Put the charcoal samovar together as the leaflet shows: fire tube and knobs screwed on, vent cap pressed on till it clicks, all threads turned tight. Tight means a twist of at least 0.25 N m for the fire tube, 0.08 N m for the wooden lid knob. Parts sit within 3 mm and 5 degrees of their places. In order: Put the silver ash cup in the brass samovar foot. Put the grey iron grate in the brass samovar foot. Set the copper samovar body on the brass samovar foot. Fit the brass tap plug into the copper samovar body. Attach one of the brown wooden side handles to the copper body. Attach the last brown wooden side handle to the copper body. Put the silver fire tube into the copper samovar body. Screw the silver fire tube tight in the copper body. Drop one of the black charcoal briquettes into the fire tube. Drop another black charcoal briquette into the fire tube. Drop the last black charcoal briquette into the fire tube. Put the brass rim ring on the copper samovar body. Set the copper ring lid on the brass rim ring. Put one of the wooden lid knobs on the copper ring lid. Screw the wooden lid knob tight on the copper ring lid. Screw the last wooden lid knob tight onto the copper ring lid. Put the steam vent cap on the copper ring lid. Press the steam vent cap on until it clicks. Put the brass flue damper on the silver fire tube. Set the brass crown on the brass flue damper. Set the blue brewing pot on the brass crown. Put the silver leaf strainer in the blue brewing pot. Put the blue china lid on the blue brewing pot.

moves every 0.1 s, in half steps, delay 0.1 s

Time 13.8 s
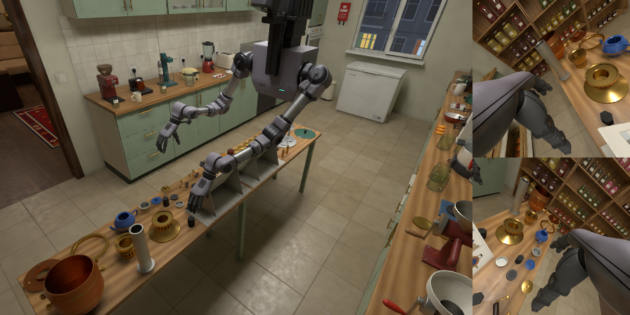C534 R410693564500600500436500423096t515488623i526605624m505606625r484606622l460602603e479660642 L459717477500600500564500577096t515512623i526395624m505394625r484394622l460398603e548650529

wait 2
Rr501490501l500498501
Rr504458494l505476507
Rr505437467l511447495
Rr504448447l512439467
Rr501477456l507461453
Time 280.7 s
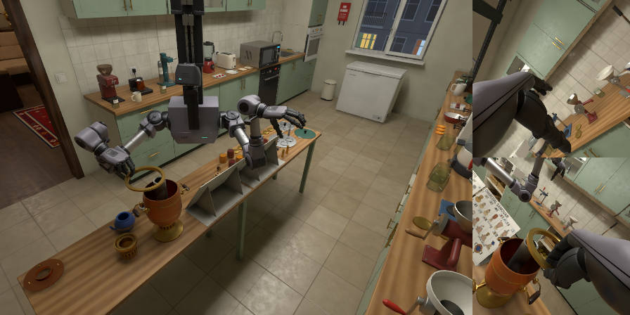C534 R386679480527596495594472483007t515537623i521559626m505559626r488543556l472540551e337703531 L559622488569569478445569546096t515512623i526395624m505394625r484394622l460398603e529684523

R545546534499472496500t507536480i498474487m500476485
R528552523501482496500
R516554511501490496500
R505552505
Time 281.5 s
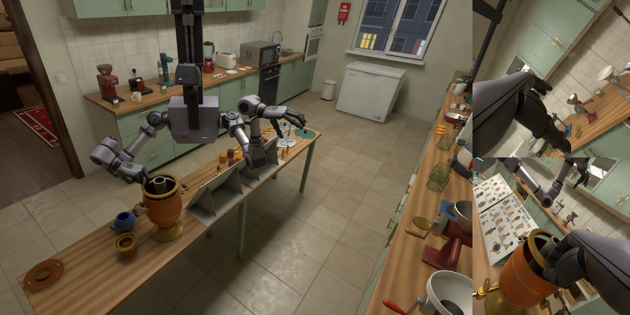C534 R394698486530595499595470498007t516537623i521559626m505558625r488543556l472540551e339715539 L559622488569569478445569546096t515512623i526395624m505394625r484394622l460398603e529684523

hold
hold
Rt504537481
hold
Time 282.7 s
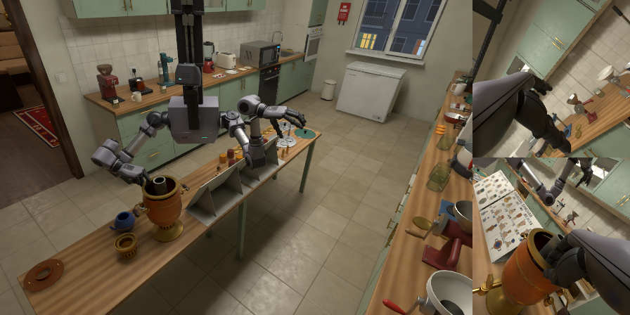C534 R393701488530595497595470498007t515537623i521559626m505558625r488543556l472540551e336716543 L559622488569569478445569546096t515512623i526395624m505394625r484394622l460398603e529684523

R500508498
R500508500
R500508500
R498508500
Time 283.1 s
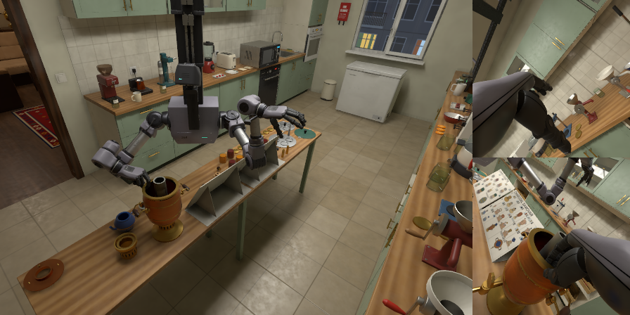C534 R393703487530595497595470498007t515537623i521559626m505558625r488543556l472540551e336717544 L559622488569569478445569546096t515512623i526395624m505394625r484394622l460398603e529684523

R500508500
R500506500
R500498500
hold
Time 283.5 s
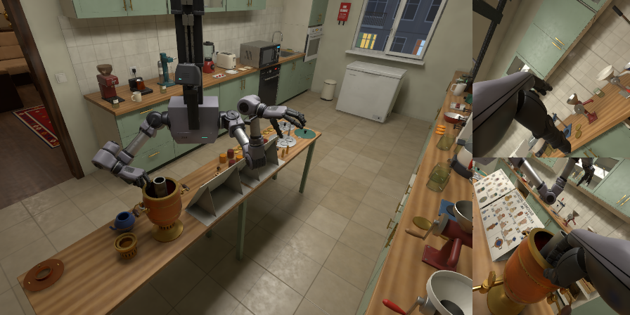C534 R393703487530595497595470498007t515537623i521559626m505558625r488543556l472540551e336718544 L559622488569569478445570546096t515512623i526395624m505394625r484394622l460398603e529684523

hold
hold
hold
hold
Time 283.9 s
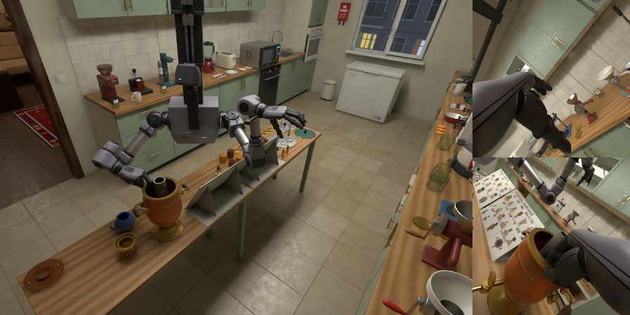C534 R393703487530595497595470498007t515537623i521559626m505558625r488543556l472540551e336718544 L559622488569569478445570546096t515512623i526395624m505394625r484394622l460398603e529684523

R500500500t502523490i499484493m500485492
R500500500500498500500t500504499i500497499m500497499
Rt500499500i500501500m500501500
hold
R500500500500502498500t500499500i500500499
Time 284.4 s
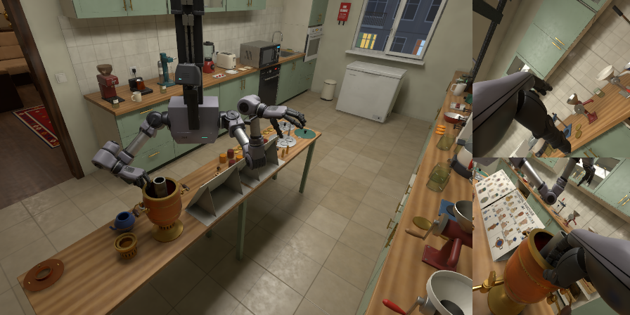C534 R393703487529596497596471499011t515534624i522561626m505560626r488543556l472540551e336718543 L559622488569569478445570546096t515512623i526395624m505394625r484394622l460398603e529684523

Ri500500499m500500499
Rt500497500i500504500m500504500
Rt500493500i501507500m500508499r500498504l500499503
Rt500492500r500497506l501498505
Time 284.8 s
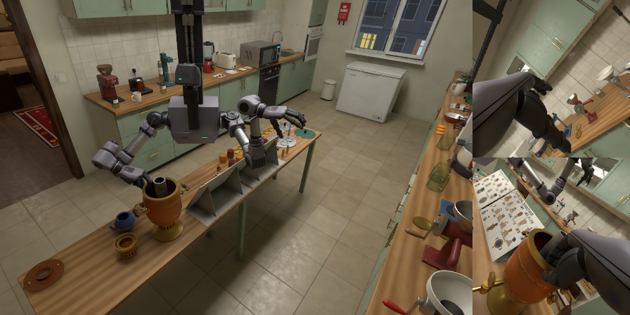C534 R393703487530595497595470498015t515532624i522563626m505562626r488543556l472540551e336718544 L559622488569569478445570546096t515512623i526395624m505394625r484394622l460398603e529684523

Rt500496501i500502500m500503500r500497507l501498506
Rr500499506l500499505
R500494500t500501500
R500486500l500500502
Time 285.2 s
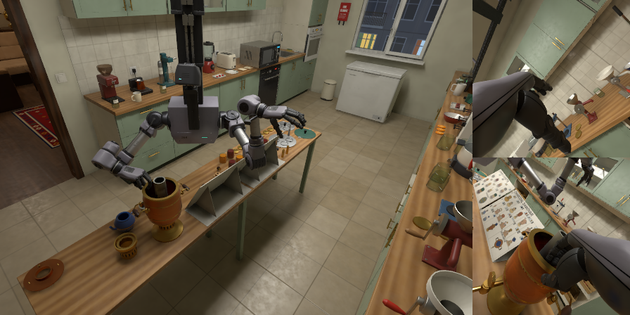C534 R393703487530595497595470498025t515527625i522567626m505567626r489540565l473538558e336717544 L559622488569569478445570546096t515512623i526395624m505394625r484394622l460398603e529684523

R500470500500500502500r500500501
R500458500
R500448498
R500448500
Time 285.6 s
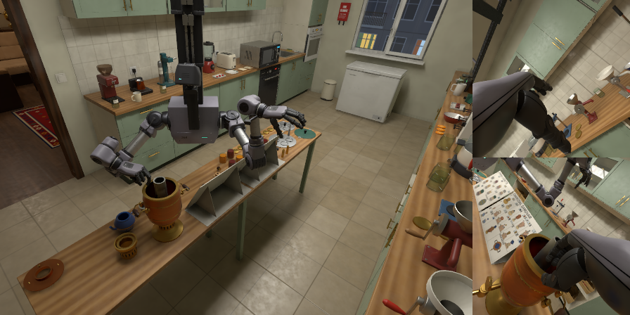C534 R393694487529596497596471498024t515527624i522567626m505567626r489540566l473538559e337713539 L559622488569569478445570546096t515512623i526395624m505394625r484394622l460398603e529684523

R500460500
R500474500
R502486500
hold
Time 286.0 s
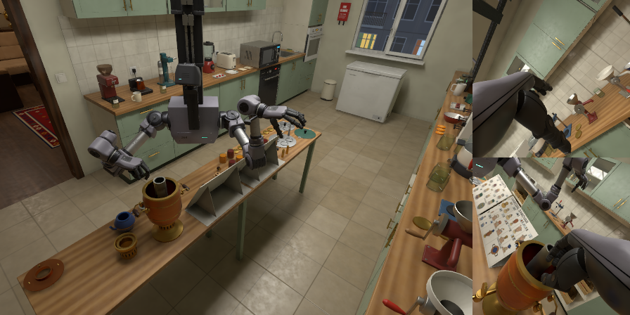C534 R393688487529596497596471498024t515527624i522567626m505567626r489540566l473538559e337710536 L559622488569569478445570546096t515512623i526395624m505394625r484394622l460398603e529684523

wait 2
Rt504502501i500504500m500501500
Rt528515497i502519501m500512503r500499507l500499502
Rt546533485i505548493m500545502r500508533l501498514
Rt546550468i507566476m500563493r497549553l496522540
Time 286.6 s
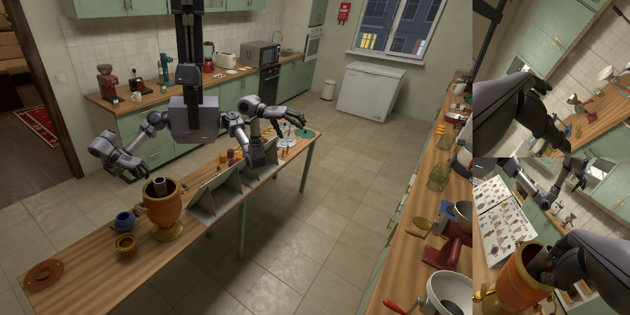C534 R393688487529596497596471498027t532534624i523578627m505574628r489539570l473537560e337710536 L559622488569569478445570546096t515512623i526395624m505394625r484394622l460398603e529684523

Rt520557457i506553474m500569475r492594533l487566537
Rt496546464i503526482m500544475r492592501l483580513
Ri501507493
Rt491509496i500499500m500504496
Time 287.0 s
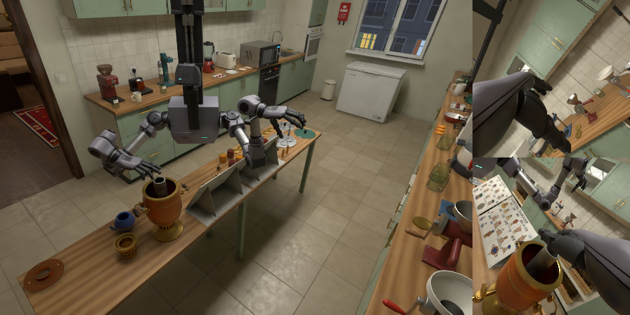C534 R393688487529596497596471498032t564597579i530639602m505649607r481631610l459605599e337710536 L559622488569569478445570546096t515512623i526395624m505394625r484394622l460398603e529684523

Rt495497506i499493506m500480513r501494504l499504497
Rt492489513i498486511m500424519r505451519l505477512
Rt484483515i497476517m500394482r508407496l514435506
Rt478481515i498480513m500415448r507412455l516423473
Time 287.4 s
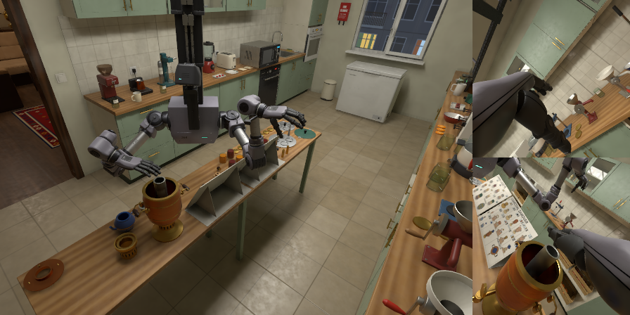C534 R393688487529596497596471498006t554595585i529629610m505602626r484609619l460603599e337710536 L559622488569569478445570546096t515512623i526395624m505394625r484394622l460398603e529684523

Rt483488507m500462446r503448442l510446452
Rt490495500i499493503l503481462
Rt496497500
Rm500501494r500501494l500500495
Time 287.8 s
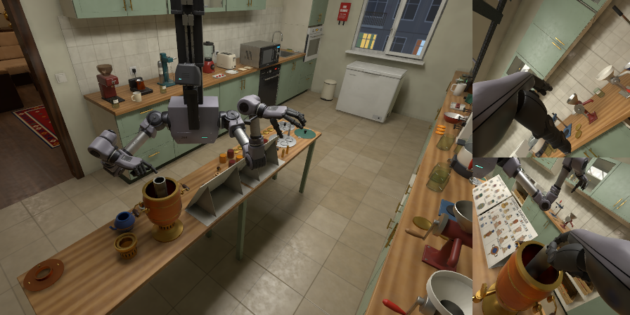C534 R393688487529596497596471498000t534580594i527611621m505539569r489536564l473535559e337710536 L559622488569569478445570546096t515512623i526395624m505394625r484394622l460398603e529684523

R494500497500502500500t499498501r500501495l500501496
R484498489502504498500
R469502480507510497500
R453510469509518497500
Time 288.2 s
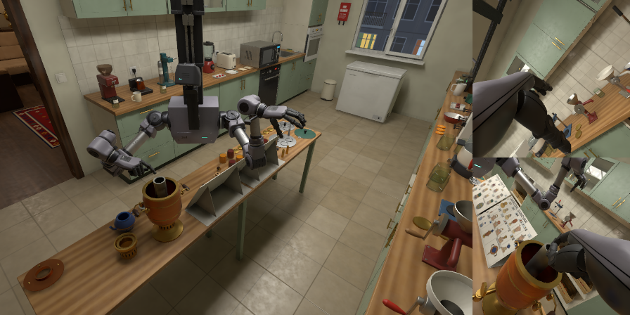C534 R391688486530595498595470495000t533578595i526610621m505540564r489537558l473536555e335709537 L559622488569569478445570546096t515512623i526395624m505394625r484394622l460398603e529684523

R441528463507526497500
R433548462503532496500
R431564466498534498500
R430572468496536497500
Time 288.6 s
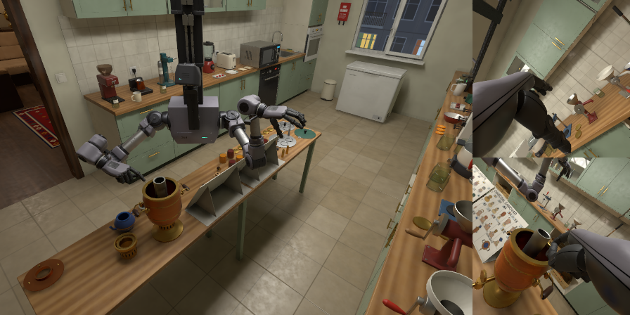C534 R378695478532595495591468475000t533578595i526610621m505540564r489537558l473536555e325707548 L559622488569569478445569546096t515512623i526395624m505394625r484394622l460398603e529684523

R438570469494534497500
R446564472494530499500
R457552478496526499500
R470536485498518500500
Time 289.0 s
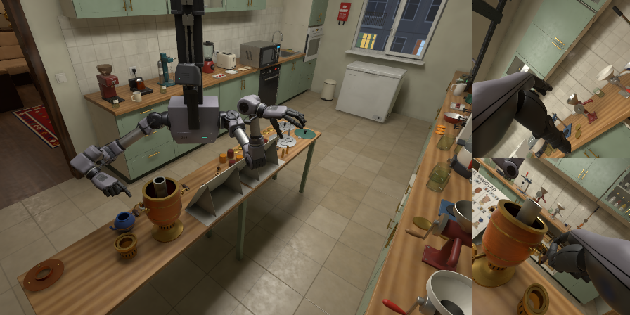C534 R365710471531594485582466455000t533578595i526610621m505540564r489537558l473536555e316706561 L559622488569569478445569546096t515512623i526395624m505394625r484394622l460398603e529684523

R483520491498510500500
R494508497
hold
R500500500
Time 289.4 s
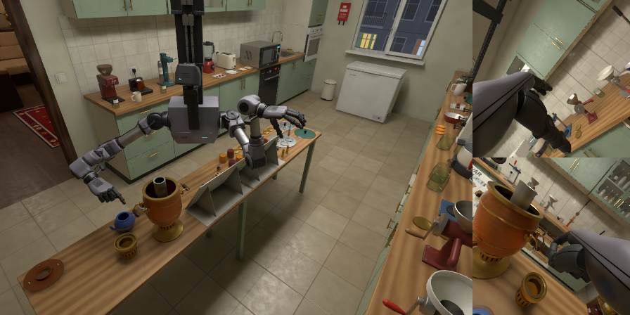C534 R362714469530594482579465450000t533578595i526610621m505540564r489537558l473536555e315705563 L559622488569569478445570546096t515512623i526395624m505394625r484394622l460398603e529684523

hold
B503503496
B511510486
B518517476
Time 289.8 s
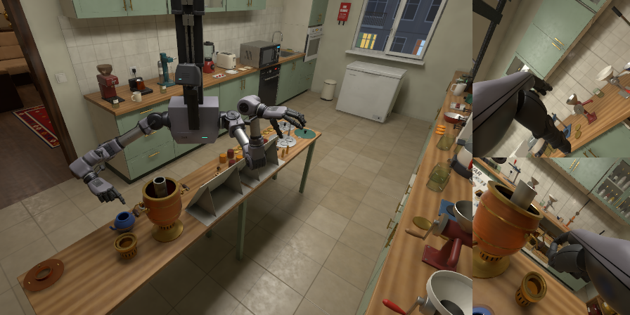C534 R361714470530594482578465448000t533578595i526610621m505540564r489537558l473536555e316705563 L559623485568569477445569547096t515512623i526395624m505394625r484394622l460398603e530684520

B519518474
B512511484
hold
hold
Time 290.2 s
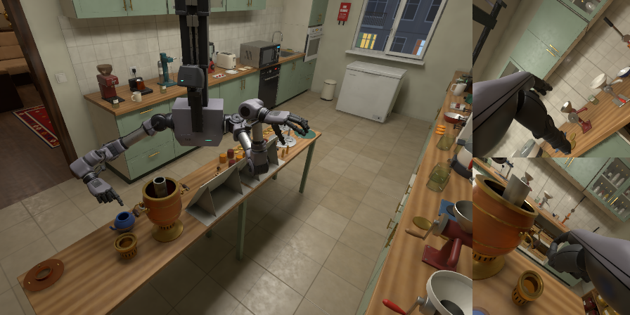C534 R360714468529594480575465445000t533578595i526610621m505540564r489537558l473536555e320705565 L559622473567569474448570549096t515512623i526395624m505394625r484394622l460398603e531684510

hold
hold
hold
hold
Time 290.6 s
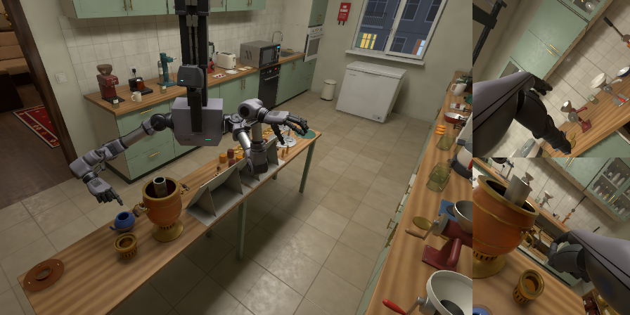C534 R360714468529594480576465445000t533578595i526610621m505540564r489537558l473536555e319705565 L558622474567569474448570549096t515512623i526395624m505394625r484394622l460398603e531684511

hold
R500506500 L500506500
R500516500e500516500 L500516500e500516500
R500524500e500526498 L500524500e498524498
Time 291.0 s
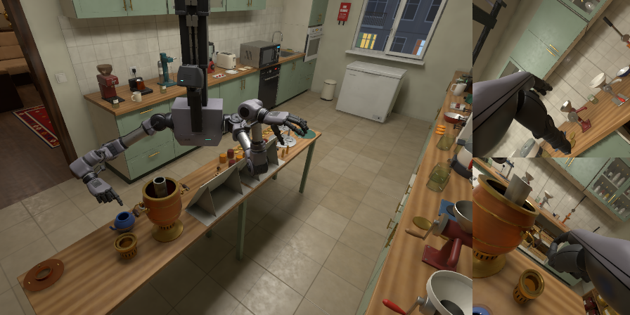C534 R360715468529594480576465445000t533578595i526610621m505540564r489537558l473536555e319707565 L558624474567569474448570549096t515512623i526395624m505394625r484394622l460398603e531686511

R500520500e500522498 L500518500e498518498
R500506500
hold
hold
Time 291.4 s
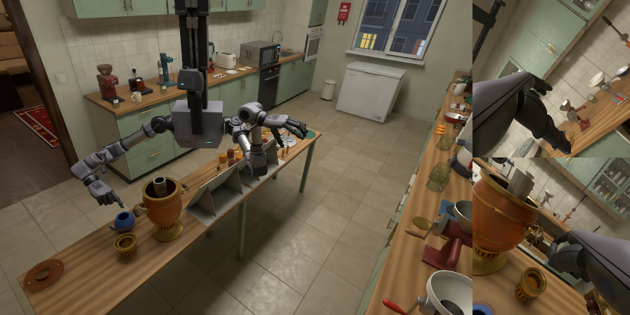C534 R360718468529594480576465445000t533578595i526610621m505540564r489537558l473536555e319709565 L558626474567569474448570549096t515512623i526395624m505394625r484394622l460398603e531688511

hold
hold
R492506497500504500500
R483514491500508498500
R470526485500516498500
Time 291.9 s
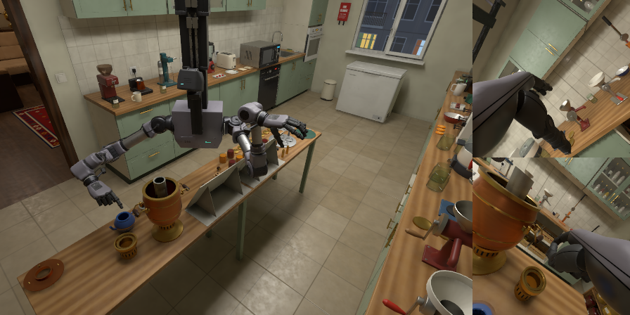C534 R358719467529594480574465443000t533578595i526610621m505540564r489537558l473536555e319709566 L558626474567569474448570549096t515512623i526395624m505394625r484394622l460398603e531688511

R457536478501524496500
R444546474501530496500
R438552471501532496500
R436556469501534496500
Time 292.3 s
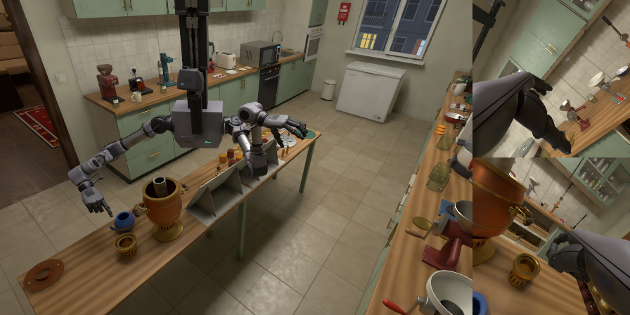C534 R347729462527593475559463428000t533578595i526610621m505540564r489537558l473536555e319711569 L558626474567569474448569549096t515512623i526395624m505394625r484394622l460398603e531688511

R435556466501536496500
R434554468501536496500
R434554468501536496500
R434556468501536496500
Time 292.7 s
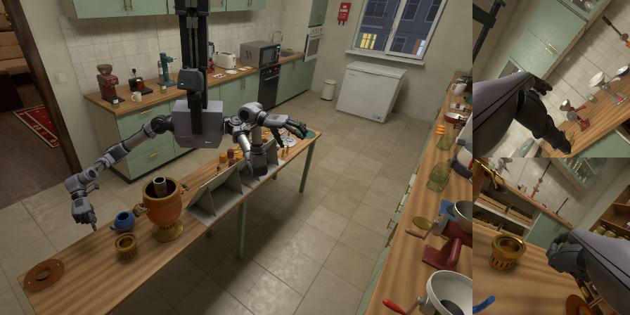C534 R334739455524592470540462416000t533578595i526610621m505540564r489537558l473536555e321715569 L558626474567569474448570549096t515512623i526395624m505394625r484394622l460398603e531688511

R435556466500536498500
R435554466500536498500
R435556466501536496500
R435556466499536496500
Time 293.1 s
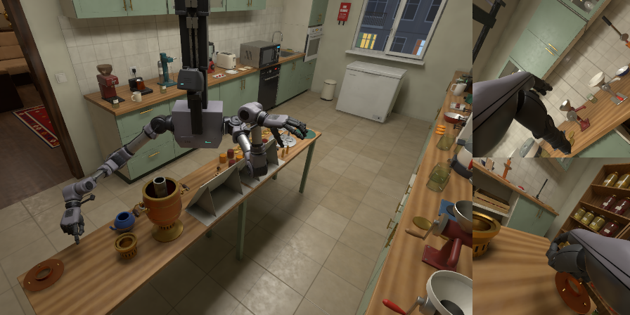C534 R317753447518592465512462408000t533578595i526610621m505540564r489537558l473536555e329723564 L558626474567569474448570549096t515512623i526395624m505394625r484394622l460398603e531688511

R435556464500536498500
R435554464500538498500
R435554464501536496500
R444548470500532498500
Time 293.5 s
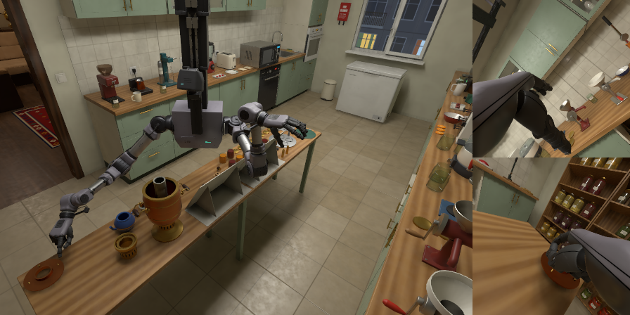C534 R303765440511591461486463408000t533578595i526610621m505540564r489537558l473536555e337725553 L558626474567569474448570549096t515512623i526395624m505394625r484394622l460398603e531688511

R452540473500528498500
R467528482500520500500
R480516488500512500500
R491510494
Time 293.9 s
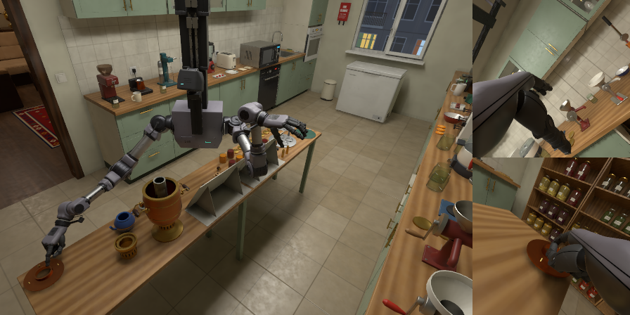C534 R295772436507591460472463411000t533578595i526610621m505540564r489537558l473536555e341723544 L558626474567569474448570549096t515512623i526395624m505394625r484394622l460398603e531688511

hold
hold
hold
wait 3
R500504498500502502500
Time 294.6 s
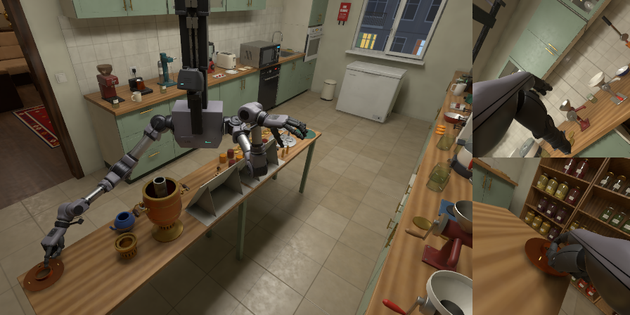C534 R295772435506591460471463412000t533578595i526610621m505540564r489537558l473536555e342723543 L558626474567569474448570549096t515512623i526395624m505394625r484394622l460398603e531688511

R498510498
R500518500
R500522500
R500524500502500500500
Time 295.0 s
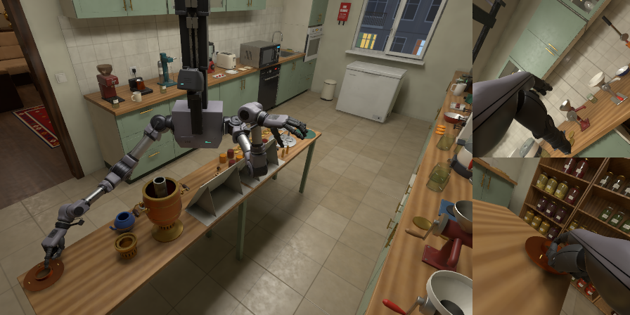C534 R294775435505591460471463412000t533578595i526610621m505540564r489537558l473536555e343722541 L558626474567569474448570549096t515512623i526395624m505394625r484394622l460398603e531688511

R500522500
R504516503
R507510509
R513506518
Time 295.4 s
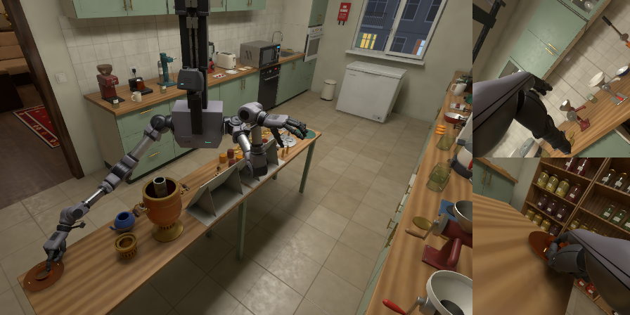C534 R295779435505592460471464412000t533578595i526610621m505540564r489537558l473536555e344722540 L558626474567569474448570549096t515512623i526395624m505394625r484394622l460398603e531688511

R520504528500498500500
R526504535500496500500
R530504540500494500500
R531502542500494498500i500497502
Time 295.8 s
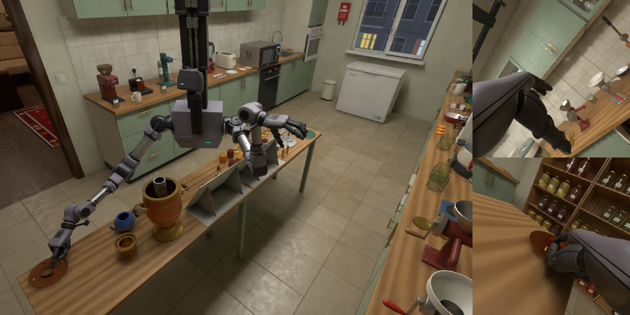C534 R299779441505592460472463411000t533578595i527612620m505540564r489537558l473536555e342730553 L558626474567569474448569549096t515512623i526395624m505394625r484394622l460398603e531688511

R531502542498494498500i500496502
R532502540
R532504540500496498500i500497501
R534504540500494498500i500496501
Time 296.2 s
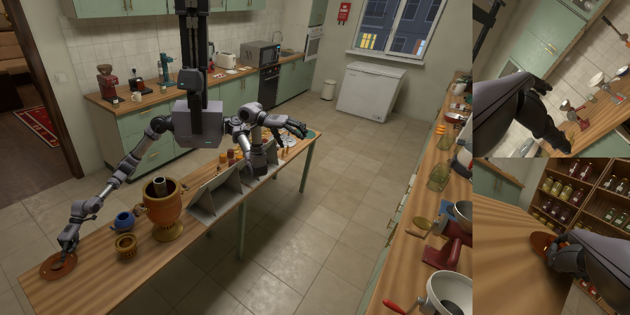C534 R305779450507591460475463411000t533578595i527612621m505540564r489537558l473536555e339734567 L558626474567569474448569549096t515512623i526395624m505394625r484394622l460398603e531688511

R534504540500494500500
R532502540500494500500i499495502
R531502542500494498500
R530502540
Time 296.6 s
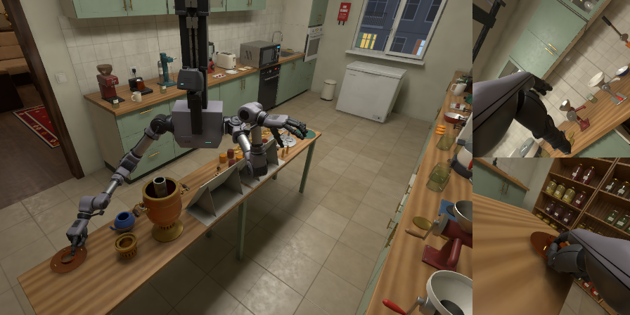C534 R312779458509591460478462410000t533578595i527611621m505540564r489537558l473536555e336735578 L558626474567569474448569549096t515512623i526395624m505394625r484394622l460398603e531688511

R530502540502496498500i500496501
R532504540502494498500
R528504535500494498500
R523502528
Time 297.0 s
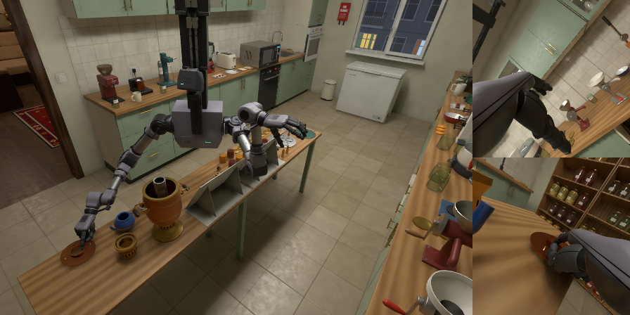C534 R318779466511591461481463409000t533578595i526609621m505540564r489537558l473536555e334733588 L558626474567569474448569549096t515512623i526395624m505394625r484394622l460398603e531688511

R515502519500498500500
R508502510
hold
hold
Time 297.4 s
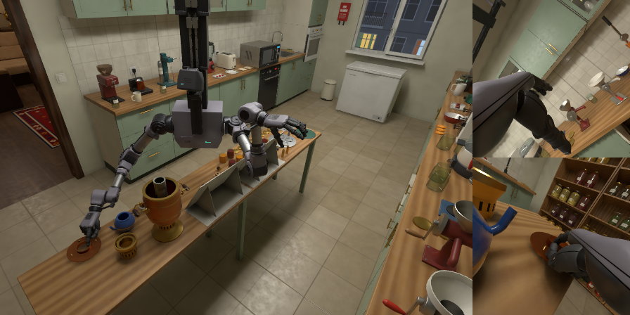C534 R321779470511591461482463409000t533578595i526608622m505540564r489537558l473536555e333733590 L558626474567569474448570549096t515512623i526395624m505394625r484394622l460398603e531688511

R500500500
hold
Ri500499501
hold
Ri500500501
hold
Ri500500499
Ri500501500
Ri500500499
R500498500i500499500
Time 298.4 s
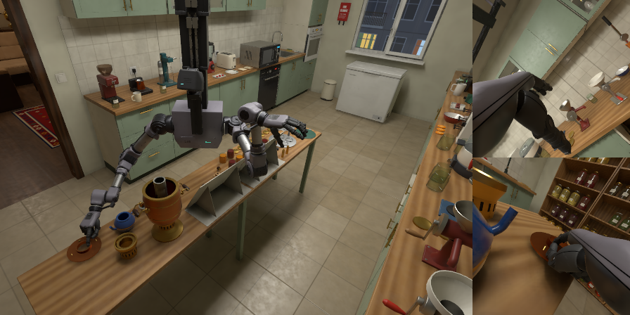C534 R321779470511591461482463409000t533578595i527611621m505540564r489537558l473536555e333733590 L558626474567569474448570549096t515512623i526395624m505394625r484394622l460398603e531688511

R498492500i500500499
R496486497i500499500
R495480493i500501500
R493470491
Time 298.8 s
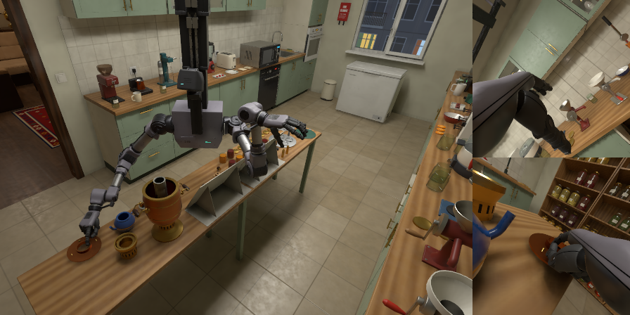C534 R320777469511591461482463409000t533578595i526610621m505540564r489537558l473536555e332732590 L558626474567569474448569549096t515512623i526395624m505394625r484394622l460398603e531688511

R492460490
R492458490
R493460493
R497468495
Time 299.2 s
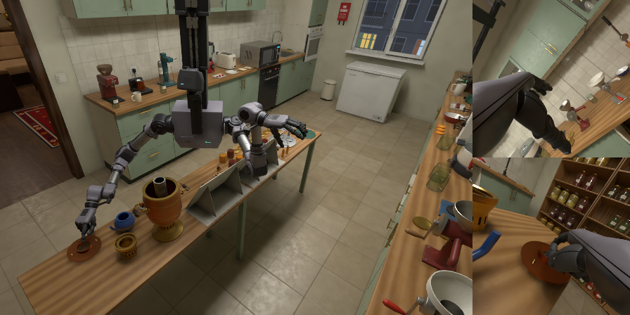C534 R319768467511591461482463409000t533578595i526611621m505540564r489537558l473536555e327726589 L558626474567569474448570549096t515512623i526395624m505394625r484394622l460398603e531688511

R500480500
R502488500
hold
hold
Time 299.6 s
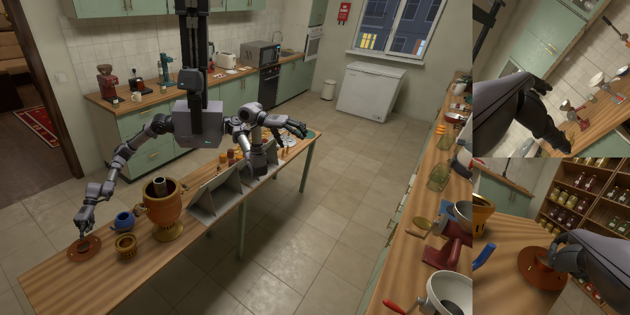C534 R319765467511591461482463409000t533578595i526611621m505540564r489537558l473536555e325724589 L558626474567569474448570549096t515512623i526395624m505394625r484394622l460398603e531688511

hold
Rt500494507i500499500m500499504
Rt497473523i500498502m500500523r500501502
Rt491438532i500496503m500526553r500501504l500501502
Rt485424522m500559555r500501505l500501503
Rt485437507i500496502m500558536r500501505l500501504
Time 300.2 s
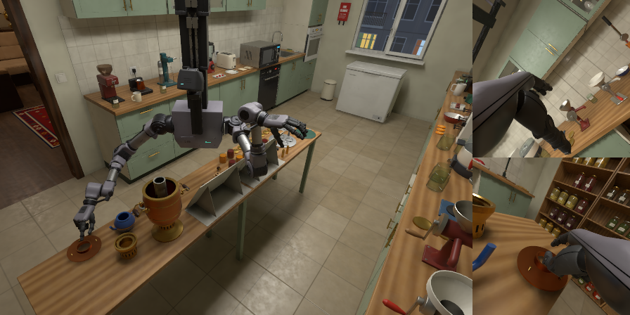C534 R319765467511591461482463409024t528539624i526608623m505548604r489538561l473536555e325724589 L558626474567569474448570549096t515512623i526395624m505394625r484394622l460398603e531688511

Rt490463496r500502504l500501503
Rm500519500
hold
hold
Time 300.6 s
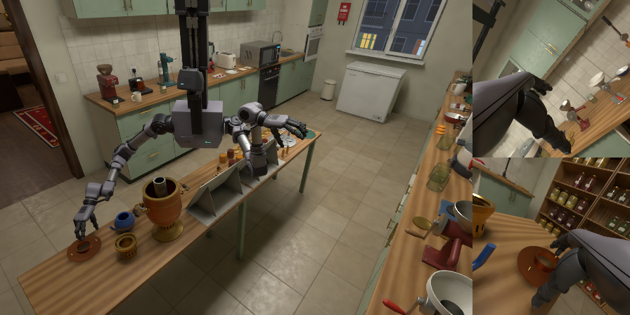C534 R319765467511591461482463409096t516489624i526605624m505602626r489540566l473538559e325724589 L558626474567569474448570549096t515512623i526395624m505394625r484394622l460398603e531688511

R496498497502500500500t499502501i500496501m500498500
R493496495506498503500t499506501i499492501m500494500
R486492487510498504500t500507501m500496500
R482488485511496504500t500506501i500495500m500496500
